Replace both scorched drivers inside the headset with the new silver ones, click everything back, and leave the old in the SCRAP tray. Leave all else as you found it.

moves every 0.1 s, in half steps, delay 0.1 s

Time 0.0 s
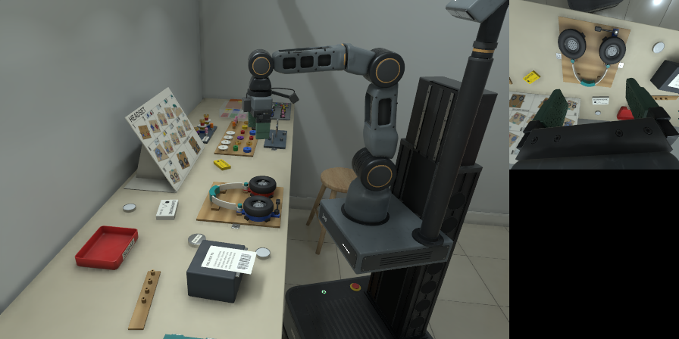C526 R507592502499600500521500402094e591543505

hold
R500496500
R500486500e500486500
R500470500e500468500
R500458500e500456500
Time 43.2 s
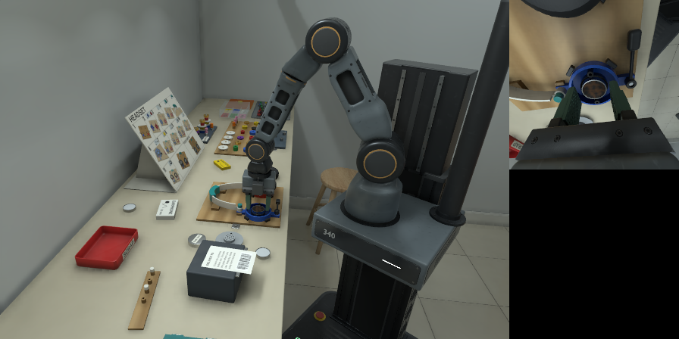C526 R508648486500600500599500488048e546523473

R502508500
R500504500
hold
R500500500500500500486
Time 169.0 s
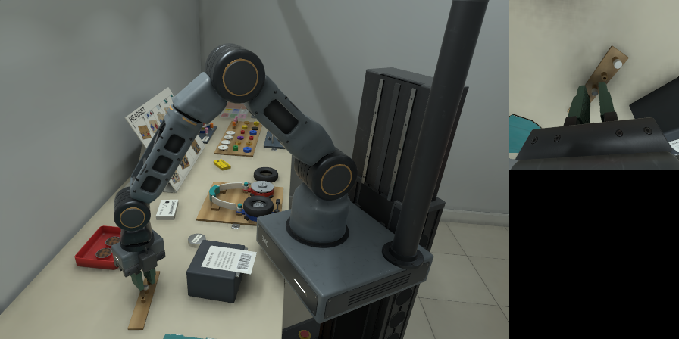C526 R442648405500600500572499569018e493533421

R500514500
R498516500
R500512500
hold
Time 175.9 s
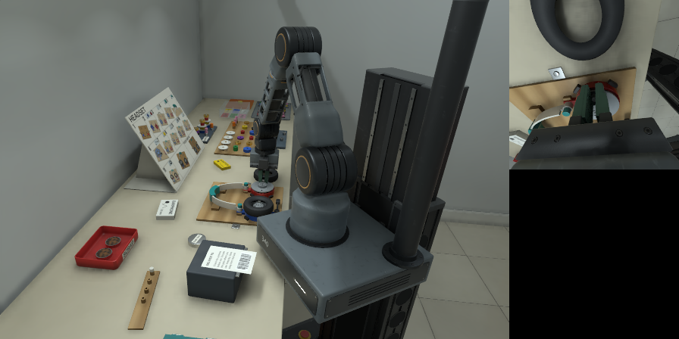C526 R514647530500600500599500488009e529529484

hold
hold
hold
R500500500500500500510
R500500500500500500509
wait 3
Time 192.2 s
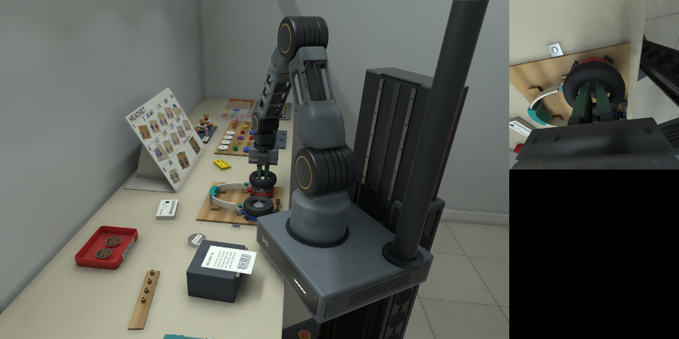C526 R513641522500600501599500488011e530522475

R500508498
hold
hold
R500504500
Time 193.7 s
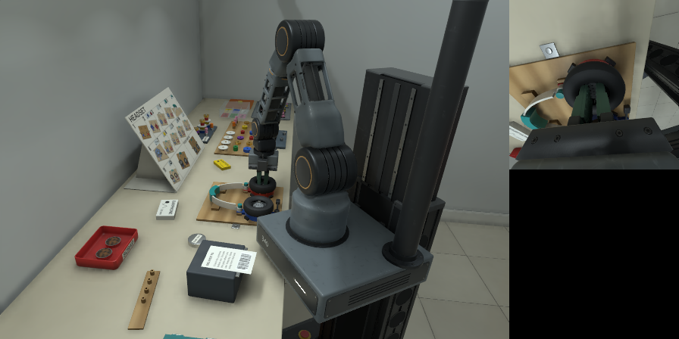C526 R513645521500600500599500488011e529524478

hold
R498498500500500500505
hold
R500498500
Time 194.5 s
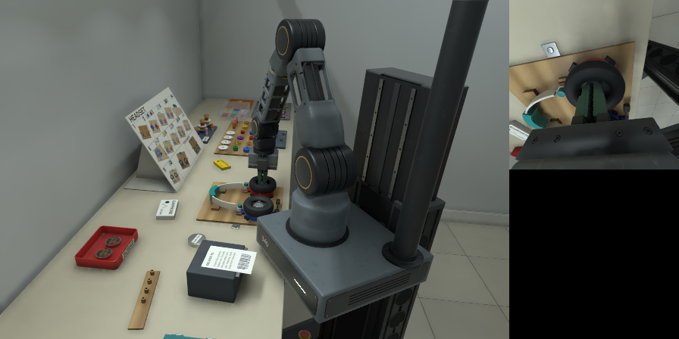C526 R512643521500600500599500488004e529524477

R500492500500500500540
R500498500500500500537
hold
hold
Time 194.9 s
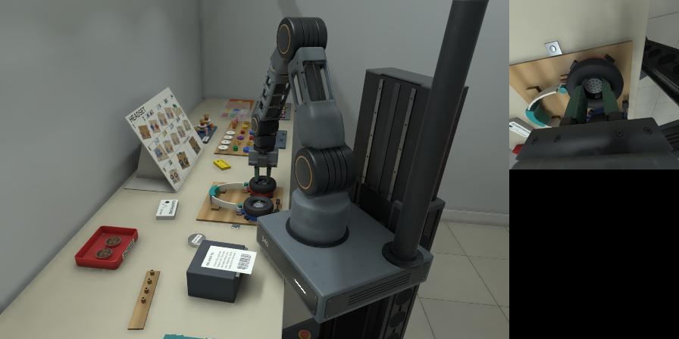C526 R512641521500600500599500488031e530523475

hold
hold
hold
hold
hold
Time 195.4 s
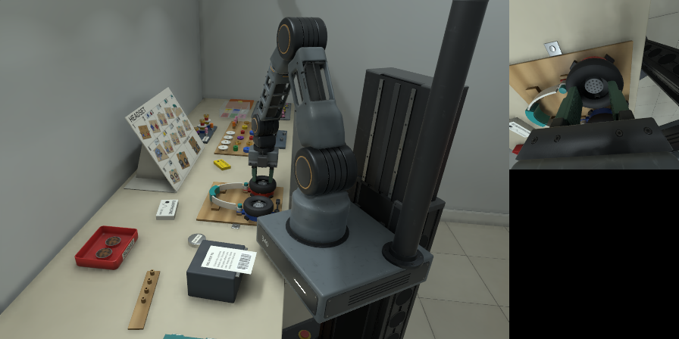C526 R513642521500600500599500488044e530523475

hold
hold
R502506500
R502514498
R502518498
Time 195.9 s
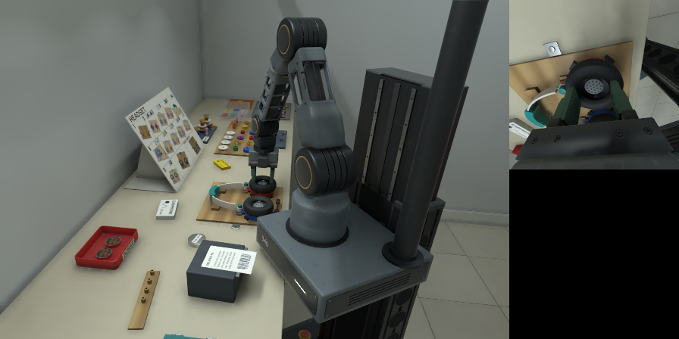C526 R513642521500600500599500488050e530523476

R500522498
R500526498
R500528498
R500530498
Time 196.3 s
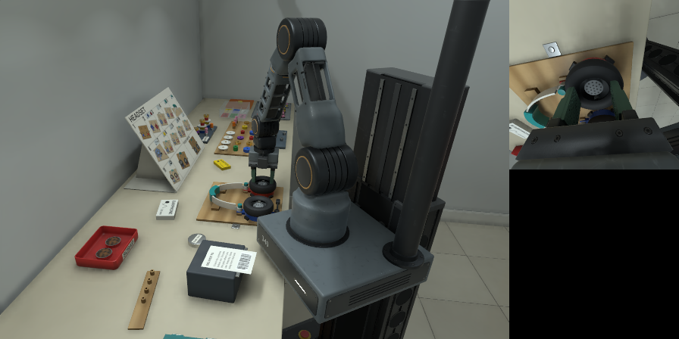C526 R513642521500600501599500488050e529523476

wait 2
R500514498
R500494498
R502464498
R501432496500498500540
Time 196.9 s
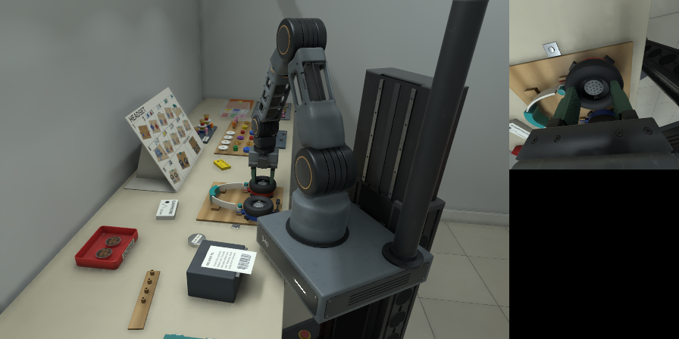C526 R513642521500600500599500488050e530523476

R503412491500500500540
R504406487500500500540
R509408476500500500540
R513414466500500500540
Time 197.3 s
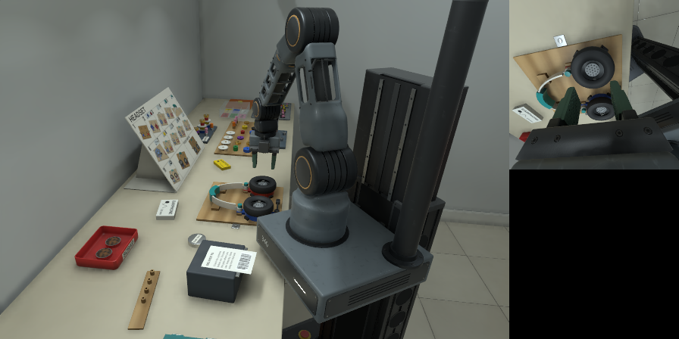C526 R513626520500600500599500488053e534516463

R518436457498500500532
R519456451
R516476457
R511490468
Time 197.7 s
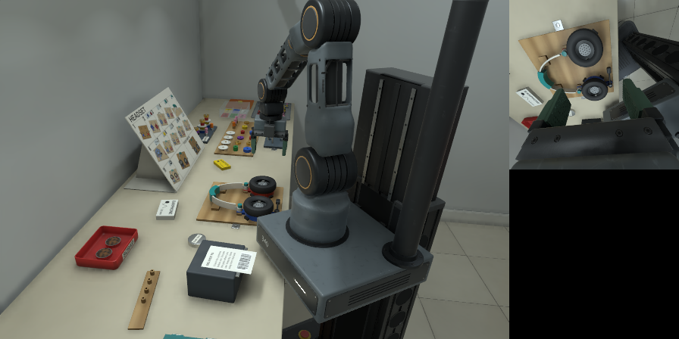C526 R517611511500600500599500488089e541512447

hold
R503500493
hold
hold
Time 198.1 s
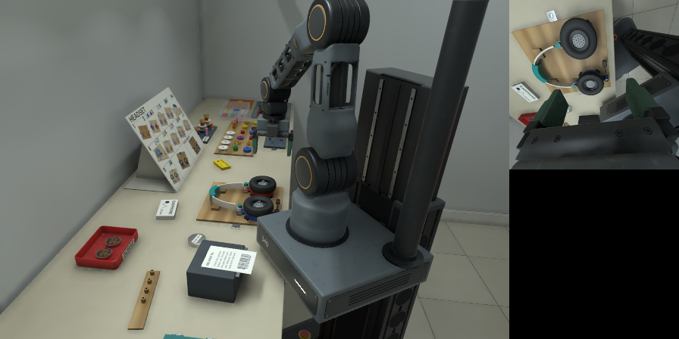C526 R518610506500600500599500488094e543511442

hold
hold
hold
hold
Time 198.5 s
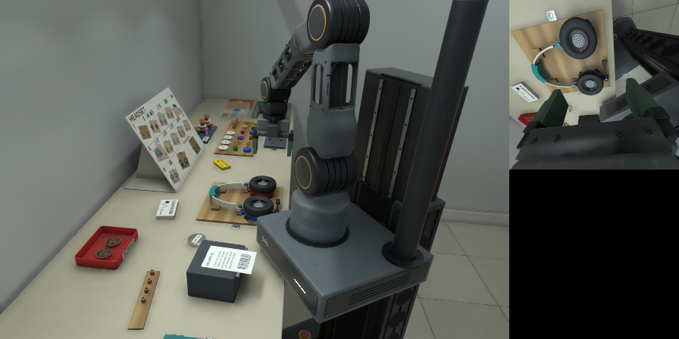C526 R518610506500600500599500488094e543511442

hold
hold
hold
hold
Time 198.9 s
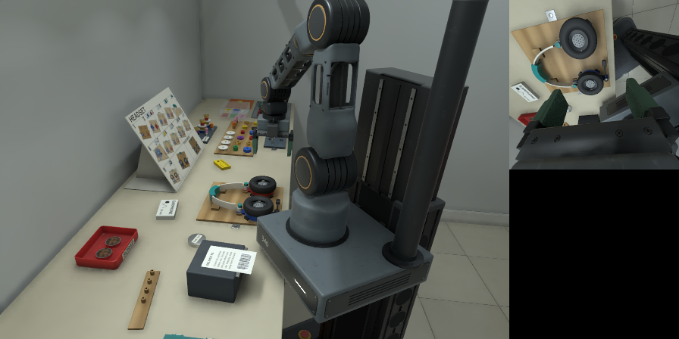C526 R518610506500600500599500488094e543511442

done
